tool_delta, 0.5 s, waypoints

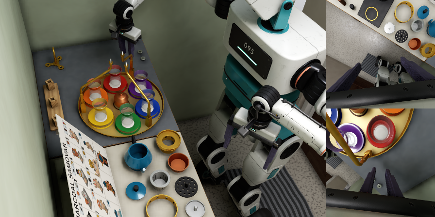R -91 1262 1371, 4 99 11, -85 -2 52, 30. L 318 1094 750, 0 100 0, -83 0 55, 128. Base. Camera 1352, 4 76 65, 100 -5 0

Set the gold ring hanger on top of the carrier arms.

R521576513481473429500 L500500500 B500500500
